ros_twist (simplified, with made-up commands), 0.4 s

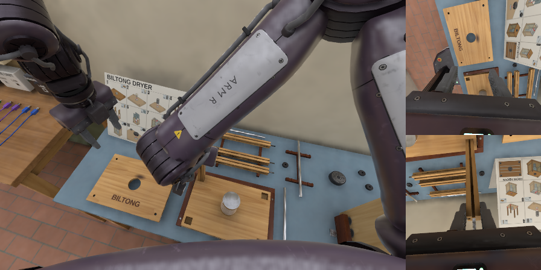R 418 -19 263, 54 -20 -82, 35 94 1, 24. L 414 221 373, 0 0 -100, 82 -57 0, 59. Base. Head -4 54. Camera 127 -3 744, 58 -4 -81, -7 -100 0

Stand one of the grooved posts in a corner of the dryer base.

right_twist: {linear: {x: 0.000, y: 0.000, z: -0.001}, angular: {x: -0.01, y: -0.01, z: 0.00}}
right_gripper: {position: 0.036}
left_twist: {linear: {x: 0.000, y: 0.000, z: 0.000}, angular: {x: 0.00, y: 0.00, z: 0.00}}
left_gripper: {position: 0.059}
cmd_vel: {linear: {x: 0.000, y: 0.000}, angular: {z: 0.000}}
head: {pan: 0.00, tilt: 0.00}
